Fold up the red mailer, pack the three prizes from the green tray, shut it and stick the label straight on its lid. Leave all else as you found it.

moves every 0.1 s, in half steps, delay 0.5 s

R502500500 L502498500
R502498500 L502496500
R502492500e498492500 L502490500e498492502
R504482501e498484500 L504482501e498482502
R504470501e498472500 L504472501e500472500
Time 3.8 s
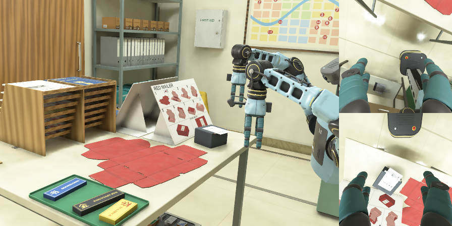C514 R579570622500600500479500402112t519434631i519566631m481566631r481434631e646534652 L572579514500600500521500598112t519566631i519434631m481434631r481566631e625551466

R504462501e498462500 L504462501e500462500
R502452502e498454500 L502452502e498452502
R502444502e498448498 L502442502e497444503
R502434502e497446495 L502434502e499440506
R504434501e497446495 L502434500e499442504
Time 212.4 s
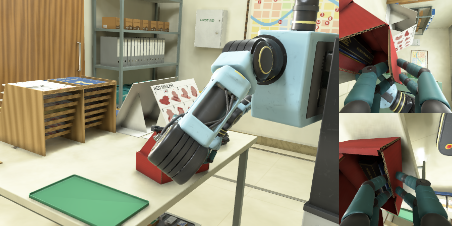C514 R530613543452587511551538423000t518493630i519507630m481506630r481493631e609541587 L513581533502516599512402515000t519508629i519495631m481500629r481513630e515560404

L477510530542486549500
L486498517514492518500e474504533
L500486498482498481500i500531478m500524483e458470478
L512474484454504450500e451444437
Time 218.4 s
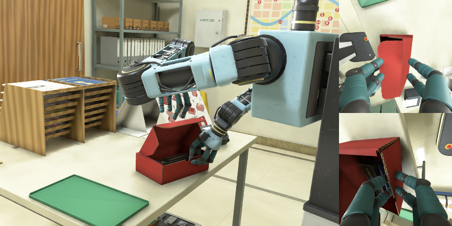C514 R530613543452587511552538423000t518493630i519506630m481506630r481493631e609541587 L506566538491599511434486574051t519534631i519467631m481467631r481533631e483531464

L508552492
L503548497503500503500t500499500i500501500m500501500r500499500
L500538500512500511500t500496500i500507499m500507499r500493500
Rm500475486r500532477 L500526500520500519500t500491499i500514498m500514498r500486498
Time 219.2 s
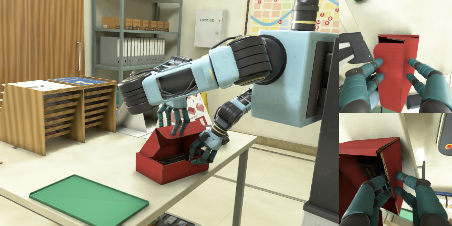C514 R530613543452587511552538423000t518493630i519506630m481506630r481493631e609541587 L506581537491599511435486575051t519534631i519467631m481467631r481533631e484537461

L483522521493500494500t500500501i500495502m500495502r500502501
L486516517500500500500t500495500r500496500
L491510510508500508500t500495499i500509498m500509498r500491498
L494506507512500511500t500496499i500512498m500512498
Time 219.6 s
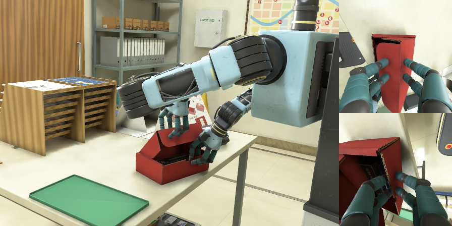C514 R530613543452587511552538423000t518493630i519506630m481507630r481493631e609541587 L505585538480595523438469572033t519526630i519476630m481476629r481525630e484539457

L494504507514500511500i500511498m500511498
L494504507515500514500
L494504507515500514500
Rt500514493i500480489m500481490r500525484 L494502507515500514500
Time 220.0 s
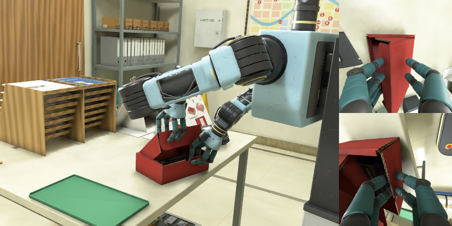C514 R530613543452587511552538423000t518493630i519506630m481507630r481493631e609541587 L503588540482596521437472572043t519527631i519468632m481468632r481527631e484540458

R502500500t500505498i500493497m500493497r500509496 L494502507515500514500
R502496498t500499500i500501500m500501500r500499500 L495500505517500514500
R502492498502502500500t500497500i500503500m500503500r500497500 L495502505517500514500
R502484498t500500499i500500499m500501500r500500499 L495500503515500514500
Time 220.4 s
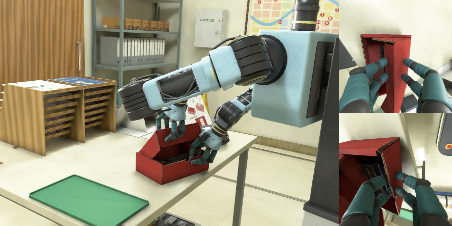C514 R530613543452587511552538423000t518493630i519506630m481507630r481493631e609541587 L502588542475593528439463570031t519524630i519477630m481477630r481521630e484540456

R509468496t500499499i500502499m500502499r500499499 L497500503512500511500
R517452496500500498500t500491500i500509500m500509500r500491499 L500500502507500506500
R528446494500500490500t500485500i500513501m500513501r500485499 L500500500r500498500
R536450496503500478500t500485500i500512501m500512501r500488499 Lt500495499i500506499m500506499r500494499
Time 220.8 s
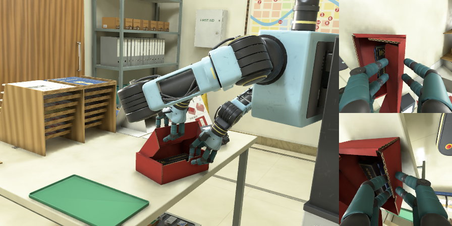C514 R530613543452587511552538423001t518491631i519508630m481508630r481491632e609541587 L501588543469588536442452566030t519524630i519478630m481478630r481521629e484541454

R544462498506498466500t500493500i500508501r500494500 Lm500507499r500492499
R548472499505496458500i500506501m500506500r500497500 Lt500494499i500507499m500508499r500491498
R552478506506496456500 Li500507499m500508499r500491498
R560478516504496458500 Lt500494499i500507498m500509498r500490497
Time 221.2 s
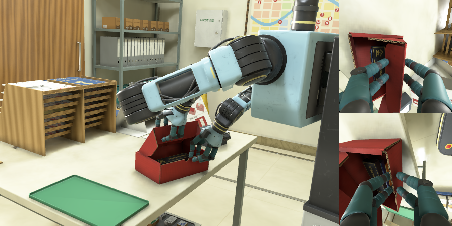C514 R532607543452587512551538423012t518484631i519513630m481513630r481485631e610538589 L500588543464584541445445563029t519524630i519479630m481478630r481522630e484542453

R568476536500496463500i500502500 Li500507498m500510497r500489497
R577474557495498470500e560460526 Lt500494498i500508497m500510496r500488496
R585472577491498477500e596454530 Lt500494498i500508497m500510496r500488496
R586472583489500483500 Lt500494498i500508497m500510496r500488496
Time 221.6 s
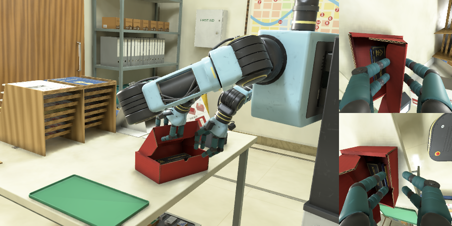C514 R539601543468594513558530425033t518474631i519523631m481523631r481476631e607534590 L500588544464584542445445563024t519522630i519482630m481480630r481520630e484542453

R563478564492500490500 Li500508496m500510496r500488495
R537488535 Lt500495498i500509496m500510496r500488495
Lt500495498i500509496m500510496r500488495
Lt500491497i500513495m500515494r500485494
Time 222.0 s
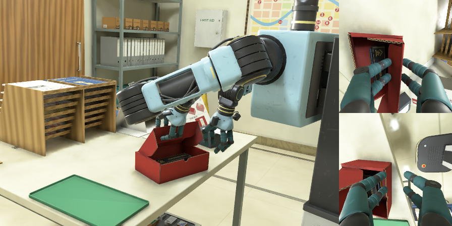C514 R550597549487598512564518426035t518474631i519525631m481525631r481475631e615528594 L500588543464584542445445563017t519518629i519485629m481484629r481517629e484542453

Lt500491498i500513495m500515494r500485494
Lt500491498i500513495m500515493r500484494
L503504495505500505500i500514494m500516492r500483493
L509514488514500511500t500490496i500515493m500517491r500482492
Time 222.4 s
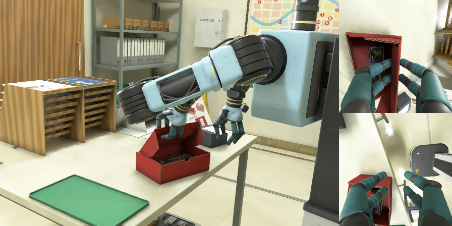C514 R560594559492599508565511425035t518474631i519526631m481525631r481475631e627524596 L500588544464584541445445563008t519514628i519490627m481488628r481512627e484542453

L513524480521500517500i500516491m500519490r500481490
L515530479526500520500t500489495i500517490m500520489r500480489
L515532479528500523500i500518490r500479489
L515534481530500523500t500488494i500519489m500522487r500478488
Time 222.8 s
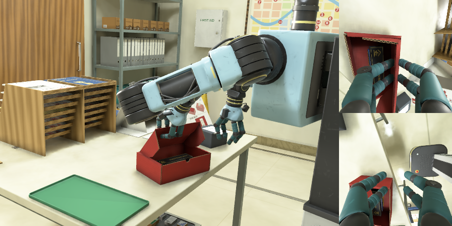C514 R560594559492599508565511425035t518474631i519526631m481525631r481475631e627524595 L500588544464584542445445563003t519512628i519492627m481491628r481510627e484542453

L512530482525500518500t500487494i500520488m500523486r500477487
L509520490516500512500i500521488
L503510495
hold
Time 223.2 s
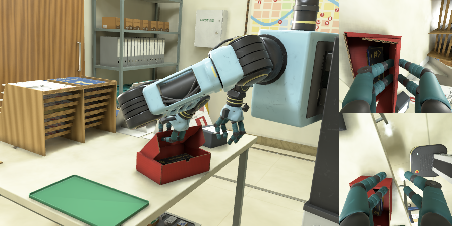C514 R561594559492599508565511425035t518474631i519526631m481525631r481475631e627524595 L502591541456574550451433556003t519511628i519492627m481491628r481510628e486545448

hold
hold
R508496527509500506500t500494500i500506500m500506500r500494500 L503506497495502497500t500493497i500511495m500513494r500488494
R517494553517500514500 L506508493489506493500t500501500i500500499m500499500r500499500
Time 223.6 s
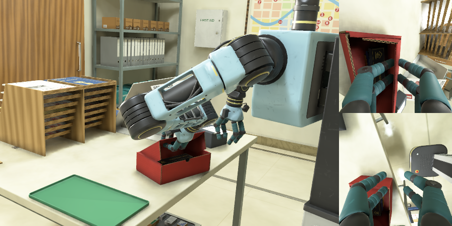C514 R560594559493599508565511425035t518474631i519526631m481525631r481475631e627524595 L504595539450563559458422547002t519511628i519492627m481491628r481509628e487549445

R524492575524500522500 L509510490486506491500t500502500i500498500m500498500r500502500
R526492582527500525500 L511510488484508490500t500501500i500499500m500499500r500501500
R526492584529500525500 L511512486486506491500t500502500i500499500m500498500r500501500
R526492584530500523500 L514512485488504491500t500500499i500501499m500500499
R526490584529500525500 L514514483491502494500t500508501i500491501m500490501r500507501
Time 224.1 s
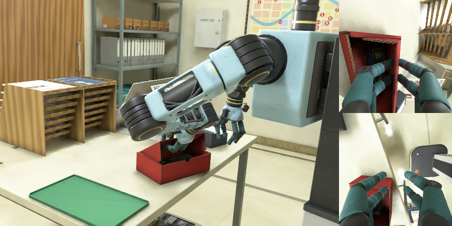C514 R561594561491599510565514425040t518472631i519528631m481527631r481473631e630523596 L504595539450563559458423547003t519511628i519492628m481491628r481510628e487548445

R526490582529498525500 L517516481491500494500t500510502i500488501m500488501r500509501
R526492582529498525500 L515518479489500493500t500514502i500484501m500484502r500512501
R526492582529500525500 L515518481486500489500t500513501i500485500m500487501r500511500
R526492584529500525500 L512514484479500485500t499511501i500486501m500492501r500509500
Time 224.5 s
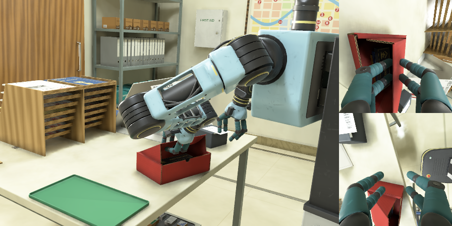C514 R564593573479595523563531428046t518469631i519531631m481531631r481469631e641521594 L505597537455570556456428554012t519515629i519487629m481487629r481515629e487547445

R526492584529500525500 L509510486474500480500t499510500i500490500m500495500r500508499
R526492584529500525500 L509506490470500477500i500498501r500505500
R526492584529500525500 L509508488469500474500t500497499i500502500m500505499r500495500
R524492583529500525500 L507512489467500474500t501490499i500510499m500510499r500487500
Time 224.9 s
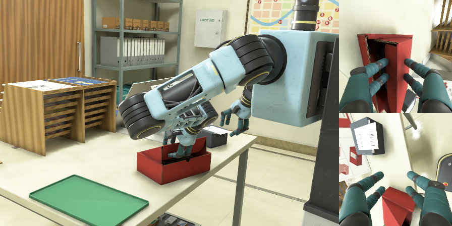C514 R568591589465585539556552436046t518469631i519531631m481531631r481469631e658519589 L508600534459575552453434559040t519530631i519473630m481473630r481529631e487548444

R523494579528500523500 L507516489465500474500t501489500i500510499r500486500
R518496555519500517500 L506522491467500474500
L506524491470500477500t500494500i500506500m500505500r500490499
R505498507 L504526493476500480500t500494499i500506499m500506499r500490498
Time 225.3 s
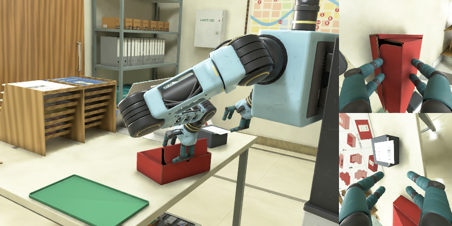C514 R572590604454572552548569446046t518469631i519531631m481531631r481469631e667517584 L510601532468586540447448567060t518541631i519465631m481467631r481540630e486546447

R500498500 L501524494483500486500t500493499i500506499m500506499r500488498
L498520498t500494500i500505500r500489499
L498512498495500497500t500502501i500494502m500493502r500500501
L496488499t500504501i500491502m500489503r500503501
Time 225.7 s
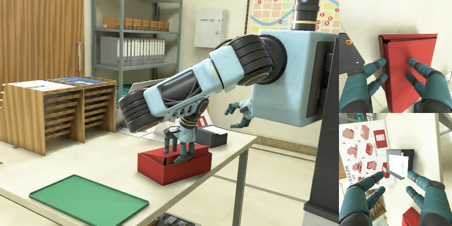C514 R575589616446559560539581456046t518469631i519531631m481531631r481469631e670516581 L511604530481595523441470575040t519531631i519475630m481476630r481532631e486545451

L489460502t500495499i500502500m500502501r500494499
L467434509497500497500t500493499i500507499m500508499r500492499
L444420514493500494500t500492499i500510499m500511498r500491499
L415422522488500489500t500498501i500501502m500501501r500499501
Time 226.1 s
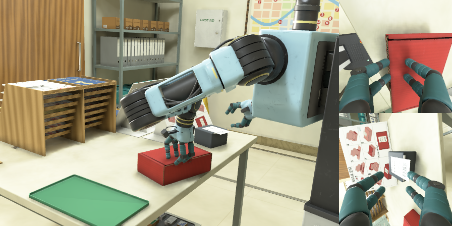C514 R576589616445558561538582457046t518469631i519531631m481531631r481469631e670516581 L512606530489598514439482577029t519526630i519481629m481483628r481524630e486545453

L397424530484500488500t500498501i500500502m500499502r500498502
L385426535483500486500t500497501i500500502
L388430534484500488500t500496501
L421450523490500491500t500492497i500514495m500513495r500487495
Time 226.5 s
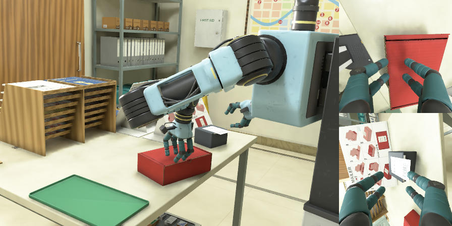C514 R575589617445558561538582457046t518469631i519531631m481531631r481469631e670516581 L509600530490599512439484577025t519522630i519481629m481483629r481520630e484542453

L459472509t500499500i500502500m500501500r500498500
Li500498500r500502500
Li500494502m500494502
hold
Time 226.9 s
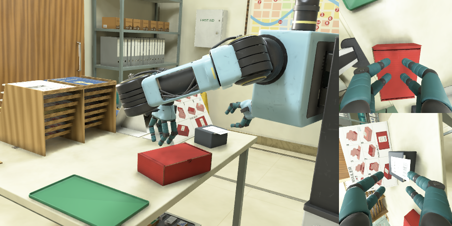C514 R575589617445558561538582457046t518469631i519531631m481531631r481469631e670516581 L495589535496600505438494578021t519520631i519482631m481483631r481518631e483536457

hold
hold
hold
R499498496 L499500496
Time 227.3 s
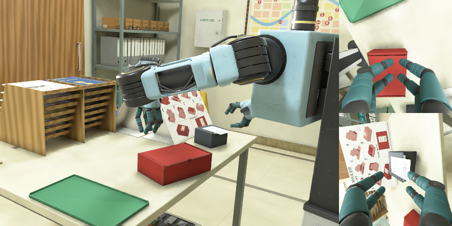C514 R575589617445558561538582457046t518469631i519531631m481531631r481469631e671516581 L485583538500600500438500578014t519517631i519486630m481486630r481514630e482532461

hold
hold
R498498498
hold
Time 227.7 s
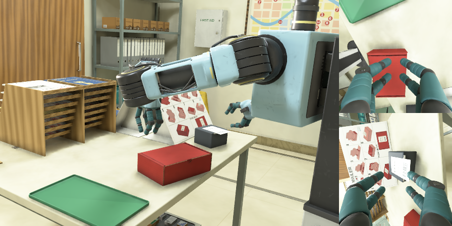C514 R575589617445558561538582457046t518469631i519531631m481531631r481469631e670516581 L485583538500600500438500578017t519517631i519484631m481483631r481517631e482532461

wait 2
R507532495519502515500t500504500i500495500m500495500r500505500
R512562492535500528500t500509500
R513586489546498541500t500504500i500495500
R505586489547496544500t500508500i500490500m500495500r500505500e411584537 L500500498
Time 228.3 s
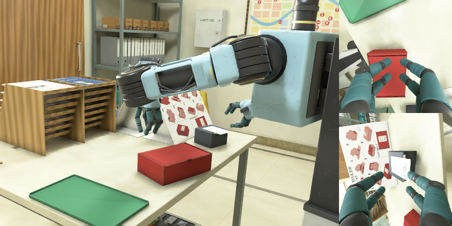C514 R575589617445558561538582457046t518469631i519531631m481531631r481469631e670517581 L485583537500600500438500578017t519517631i519484631m481483631r481517631e482532461

R493576496542496540500t500504500i500495500m500495500r500505500
R482560506536496533500i500495500m500495500
R474540517524498522500t500503500i500496500m500495500r500504500
R472522522i500497500m500496500r500504500
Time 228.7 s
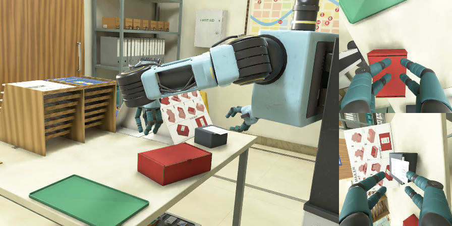C514 R577596617440542569528591469036t518475631i519527631m481527631r481473631e665522584 L485583537500600500438500578017t519517631i519484631m481483631r481517631e482532461

R474508525505502505500t500503499i500494498m500494498r500506498
R476502525t500503500i500496500m500496500r500504500
R483500519t500503501i500496501m500496501r500504501
Rt500503501i500497501
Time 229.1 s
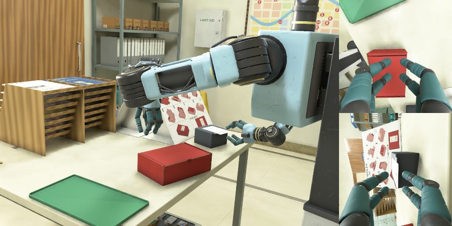C514 R574607618433513573509599490025t518479631i519521631m481521631r481478631e651535588 L485583537500600500438500578017t519517631i519484631m481483631r481517631e482533461

R498498502t500504500i500496500m500496500r500504500
Rt500505500i500495500m500495500r500505500
Rt500505500i500495500m500495500r500505500
Rt500505500i500495500m500495500r500505500
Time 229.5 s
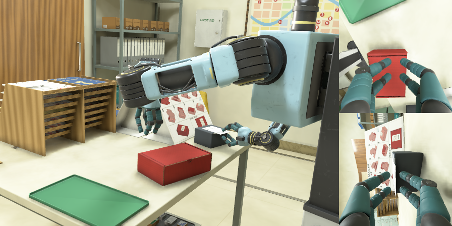C514 R570608622433510574507599492017t518483631i519516631m481516631r481483631e647538588 L485583537500600500438500578017t519517631i519484631m481483631r481517631e482533461

Rt500505500i500495500m500495500r500505500
Rt500505500i500495500m500495500r500505500
Rt500505500i500496500m500495500r500505500
Rt500503499i500495498m500496498r500504498
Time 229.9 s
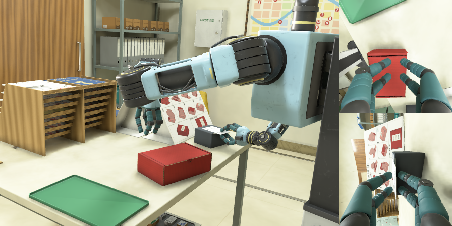C514 R570608623433510574507599492006t518488631i519511631m481512631r481488631e647538588 L485583537500600500438500578017t519517631i519484631m481483631r481517631e482533461

Rt500508495i500486492m500487493r500513493
Rt500513492i500478487m500479488r500520488
Rt500514492i500477486m500478487r500521487
Rm500479488
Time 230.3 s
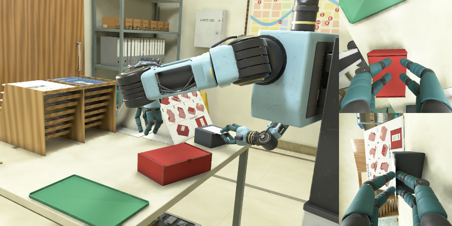C514 R570608623433510574507599492000t518492631i519507632m481507631r481492631e647538588 L485583537500600500438500578017t519517631i519484631m481483631r481517631e482533461

Ri500479487r500520488
hold
hold
R506490493
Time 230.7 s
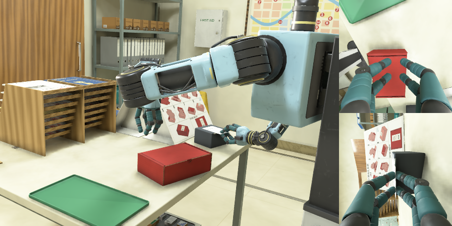C514 R569608623433510574507599492000t518494630i519505630m481505630r481494630e647538589 L485583537500600500438500578017t519517631i519484631m481483631r481517631e482533461

R509480488
R517470481
R520464474
R525460473
R526456469
R531448462
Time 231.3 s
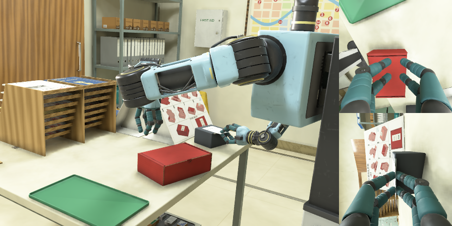C514 R570607623433511574507599492000t518494630i519505630m481505630r481494630e648537589 L485583538500600500438500578017t519517631i519484631m481483631r481517631e482533461

R537436457
R542424452
R544418453
R531438464
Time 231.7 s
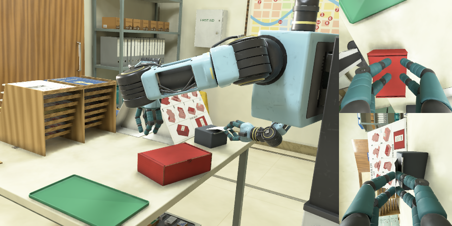C514 R574601618433511574507599492000t518494630i519505630m481505630r481494630e654533588 L485583537500600500438500578017t519517631i519484631m481483631r481517631e482533461

R517464479
hold
hold
hold
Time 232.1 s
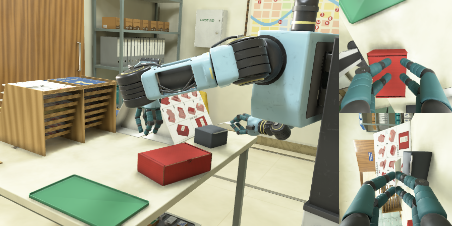C514 R579592612434511574507599492000t518494630i519505630m481505630r481494630e661528586 L485583537500600500438500578017t519517631i519484631m481483631r481517631e482533461

hold
hold
hold
R501498496
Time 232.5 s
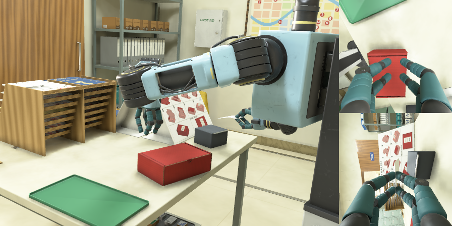C514 R582586609433511574507599492000t518494630i519505630m481505630r481494630e668522582 L485583537500600500438500578017t519517631i519484631m481483631r481517631e482533461

hold
hold
R477500468
R450500439498500500500
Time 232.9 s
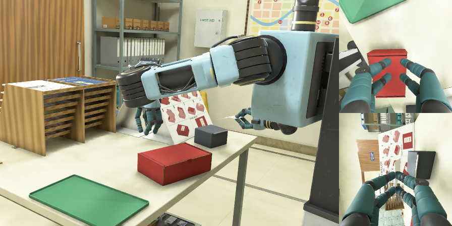C514 R582586609433510574507599492000t518494630i519505630m481505630r481494630e668523582 L485583537500600500438500578017t519517631i519484631m481483631r481517631e482533461

R427500416e431548531
R420500410498500498500e415556532 L498500498
R418500409498500498500
R420500410498502498500
R421500408
R421500408498502498500
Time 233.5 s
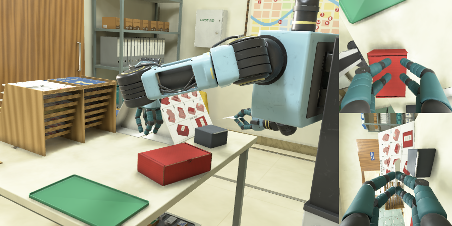C514 R578586604433511574507599492000t518494630i519505630m481505630r481494630e662527585 L485583537500600500438500578017t519517631i519484631m481483631r481517631e482533461

R421500408
R421500408497500497500
R421500408e394562470
R421498408496500499500e394558461
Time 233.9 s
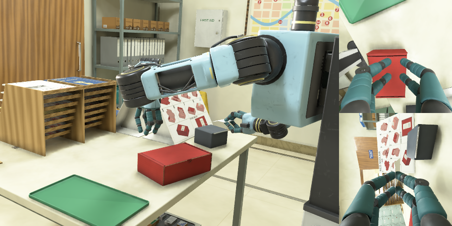C514 R566586591434512574508599491000t518494630i519505630m481505630r481494630e651534588 L485583537500600500438500578017t519517631i519484631m481483631r481517631e482533461

R421500408e405560449
R421498408498502498500e428570430
R423500408e448578412
R424500411498502498500e454574407
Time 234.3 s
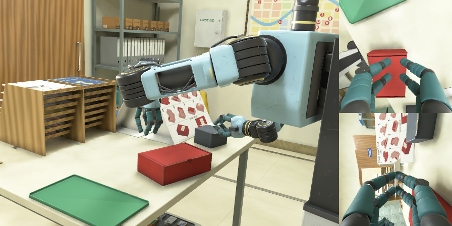C514 R553586576435514575509599490000t518494630i519505630m481505630r481494630e634547587 L485583537500600500438500578017t519517631i519484631m481483631r481517631e482533461

R424500411e452564403
R427500416496500499500e450550406
R448500439e464530432
R473500465
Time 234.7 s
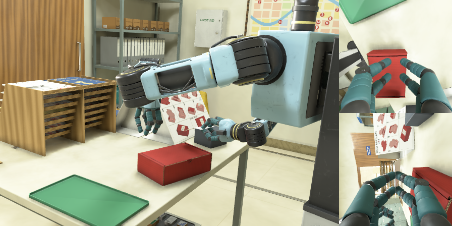C514 R537587559436515575510599488000t518494630i519505630m481505630r481494630e616561575 L484583537500600500438500578017t519517631i519484631m481483631r481517631e482532461

hold
hold
hold
hold
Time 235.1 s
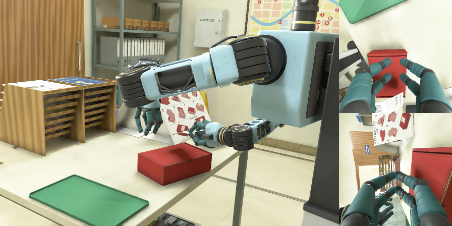C514 R525587545437517576511599487000t518494630i519505630m481505630r481494630e608570559 L484583537500600500438500578017t519517631i519484631m481483631r481517631e482533461

hold
hold
R502500502
hold
